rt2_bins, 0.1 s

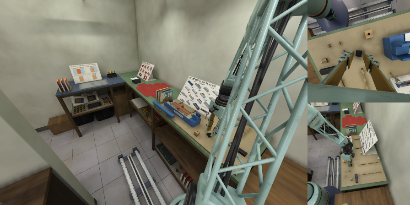R 283 -482 70, 0 1 -100, 92 -38 0, 42. Base. Camera 56 162 648, 72 -45 -53, -53 -85 0

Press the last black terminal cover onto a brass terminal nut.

0 128 128 127 128 128 128 194 128 128 128
